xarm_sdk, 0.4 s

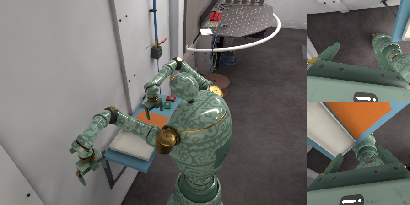R 355 15 1026, -3 -4 -100, -15 -99 5, 102. L 241 580 1112, 0 0 -100, 0 -100 0, 110. Base. Camera -419 832 2017, 54 -57 -62, -76 -65 -6
right.set_servo_cartesian([355.2, 14.9, 1026.4, 177.2, 1.5, -8.4])
right.set_gripper_position(788)
left.set_servo_cartesian([240.9, 579.7, 1111.7, 180.0, 0.2, 0.1])
left.set_gripper_position(850)
base.move(0.0, 0.0, 0.0)

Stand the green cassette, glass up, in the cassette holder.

right.set_servo_cartesian([380.2, -40.1, 1005.4, 167.2, 1.3, -35.9])
right.set_gripper_position(694)
left.set_servo_cartesian([241.1, 579.7, 1111.6, 180.0, 0.2, 0.1])
